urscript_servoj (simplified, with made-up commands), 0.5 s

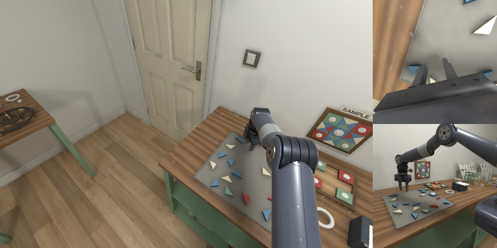R joints -29 75 33 -3 69 75, 653 310 64, 8 -2 -100, -71 -70 -4, 40. Torso joints 541. Base. Camera 4 208 771, 55 46 -70, 65 -76 0
servoj([-0.4987, 1.3096, 0.5739, -0.0578, 1.1967, 1.3131])
rq_move(161)
set_torso([0.541])
set_base([0.000, 0.000, 0.0000])

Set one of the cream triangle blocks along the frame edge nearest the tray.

servoj([-0.6204, 1.3977, 0.4081, -0.0255, 1.3257, 1.6305])
set_base([0.000, 0.000, -0.0003])
